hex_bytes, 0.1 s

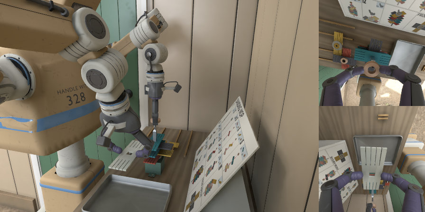R -74 273 471, 11 94 33, -95 0 31, 37, tips 0 -27 130, 0 27 130. L -13 274 697, 0 100 0, 0 0 -100, 30, tips 0 23 130, 0 -24 130. Base. Camera 465, 0 29 96, 100 0 0

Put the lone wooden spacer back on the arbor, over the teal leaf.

800800800800800800D2A800800800800800800800800800800800800E0B800800800800800800800800800
